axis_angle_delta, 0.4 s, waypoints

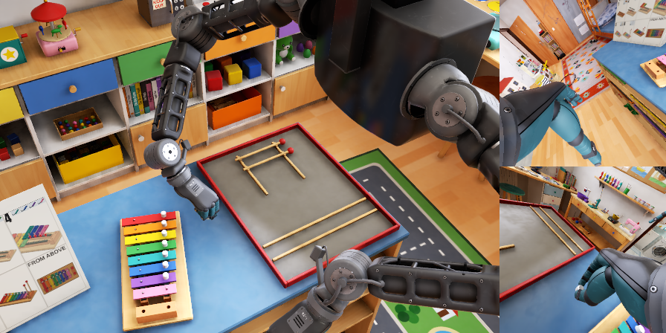R 353 -170 83, -10 -1 -100, -40 91 3, 2, tips 15 34 124, 16 57 125, 7 45 62, -10 43 55. L 429 318 239, 0 0 -100, -100 0 0, 96, tips 15 12 123, 21 -106 124, 4 -106 125, -13 -107 122. Camera 716 664 1171, -36 -61 -71, -86 50 1

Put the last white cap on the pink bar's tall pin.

right position: 12.8 9.1 0.7; rotation: 0.02 -0.01 -1.00 25.0; gripper: 0.0; thumb: 0.1 1.3 -0.5; index: 0.2 -1.3 -0.5; middle: 0.0 -0.1 0.1; ring: 0.0 0.0 0.0
left position: 0.0 0.0 0.0
